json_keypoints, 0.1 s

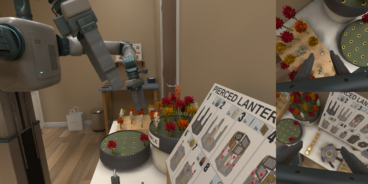R 515 -390 418, 34 16 -93, 43 -90 0, 128. L 553 130 173, 20 -9 -98, -42 -91 0, 53. Base. Camera 613 -779 475, -8 97 -23, 100 7 -5
{"right": {"points": [473.7, -410.1, 528.6, 482.7, -323.7, 417.6, 546.9, -457.1, 417.6]}, "left": {"points": [529.6, 140.7, 290.4, 538.1, 96.6, 173.3, 568.7, 163.2, 173.3]}, "base": [0.0, 0.0, 0.000]}

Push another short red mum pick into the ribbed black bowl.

{"right": {"points": [473.6, -410.2, 528.3, 482.7, -323.9, 417.1, 546.8, -457.3, 417.4]}, "left": {"points": [524.9, 210.1, 289.8, 528.0, 165.6, 172.5, 565.4, 228.7, 172.5]}, "base": [0.1, 0.1, 0.000]}
